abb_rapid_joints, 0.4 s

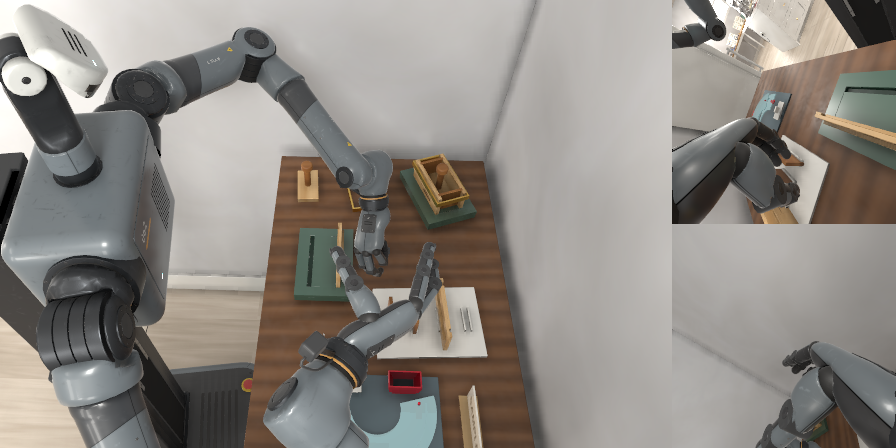R joints 7 44 24 120 -76 59 -118, 467 -193 1443, 5 100 3, 99 -5 -10, 96, tips 17 -13 122, 29 106 124, 6 107 125, -18 107 121. L joints 59 60 -78 105 102 -41 -84, 535 96 988, 38 -10 -92, 47 88 10, 34, tips 17 -22 123, 26 -72 125, 6 -72 125, -13 -40 66. Torso joints 825. Camera 364 -571 2024, 7 60 -80, 99 -11 0
T_ROB_R: MoveAbsJ [7.1,44.4,24.3,119.6,-75.9,58.6,-117.8], vmax, fine, tool0;
T_ROB_R: g_MoveTo 96.0;
T_ROB_R: Set_thumb [16.8,-12.7,121.9];
T_ROB_R: Set_index [29.1,105.9,123.5];
T_ROB_R: Set_middle [5.6,107.0,124.6];
T_ROB_R: Set_ring [-18.0,106.8,121.1];
T_ROB_L: MoveAbsJ [59.4,60.5,-77.9,105.2,102.2,-41.2,-83.5], vmax, fine, tool0;
T_ROB_L: g_MoveTo 33.9;
T_ROB_L: Set_thumb [16.6,-21.5,123.3];
T_ROB_L: Set_index [25.8,-72.2,124.9];
T_ROB_L: Set_middle [5.6,-71.8,124.6];
T_ROB_L: Set_ring [-13.1,-39.9,66.3];
Set_torso [824.8];

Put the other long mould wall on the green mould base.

T_ROB_L: MoveAbsJ [57.4,59.5,-81.9,105.3,86.2,-19.5,-50.0], vmax, fine, tool0;
T_ROB_L: Set_thumb [16.6,-20.9,123.3];
T_ROB_L: Set_index [25.6,-72.3,124.9];
T_ROB_L: Set_ring [-13.3,-39.9,66.4];
